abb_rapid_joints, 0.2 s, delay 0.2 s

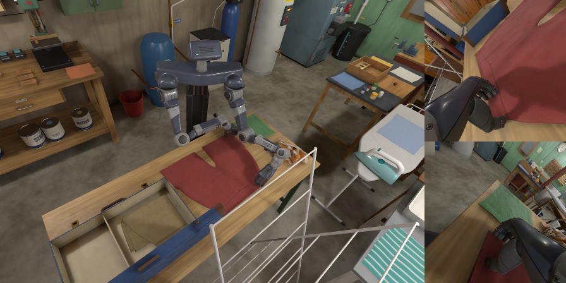R joints -25 47 -80 91 55 -61 -13, 111 231 16, 0 0 -100, -50 86 0, 52, tips 15 14 124, 21 80 126, 4 80 125, -12 81 122, -27 83 109. L joints 31 43 2 60 36 -101 -85, 532 359 17, 0 0 -100, -50 86 0, 52, tips 15 -13 124, 21 -80 126, 4 -80 125, -12 -81 122, -27 -83 109. Torso joints 537. Base. Camera 1280 -171 1235, -66 16 -73, 14 99 9
T_ROB_R: MoveAbsJ [-24.8,47.2,-80.1,90.5,54.9,-61.4,-13.4], vmax, fine, tool0;
T_ROB_R: g_MoveTo 51.7;
T_ROB_R: Set_thumb [14.6,13.5,124.1];
T_ROB_R: Set_index [20.9,80.0,125.7];
T_ROB_R: Set_middle [4.1,80.4,125.4];
T_ROB_R: Set_ring [-12.4,80.9,121.7];
T_ROB_R: Set_little [-27.2,82.9,109.0];
T_ROB_L: MoveAbsJ [31.0,42.7,2.0,59.6,36.4,-101.1,-84.7], vmax, fine, tool0;
T_ROB_L: g_MoveTo 51.6;
T_ROB_L: Set_thumb [14.7,-13.5,124.2];
T_ROB_L: Set_index [20.9,-80.0,125.7];
T_ROB_L: Set_middle [4.1,-80.2,125.3];
T_ROB_L: Set_ring [-12.4,-80.8,121.6];
T_ROB_L: Set_little [-27.2,-82.9,109.0];
Set_torso [536.6];
Set_base [0.0,0.0,0.0];

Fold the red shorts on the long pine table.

T_ROB_R: MoveAbsJ [-24.6,46.9,-80.3,90.1,54.8,-61.0,-13.9], vmax, fine, tool0;
T_ROB_R: Set_thumb [14.6,13.3,124.1];
T_ROB_R: Set_index [21.0,79.9,125.7];
T_ROB_R: Set_ring [-12.5,80.4,121.7];
T_ROB_L: MoveAbsJ [31.0,42.5,2.0,59.1,36.4,-100.6,-85.2], vmax, fine, tool0;
T_ROB_L: g_MoveTo 51.8;
T_ROB_L: Set_thumb [14.7,-13.7,124.2];
T_ROB_L: Set_index [21.0,-79.9,125.7];
T_ROB_L: Set_middle [4.1,-80.1,125.4];
T_ROB_L: Set_ring [-12.5,-80.7,121.6];
Set_base [-0.1,-0.1,0.0];
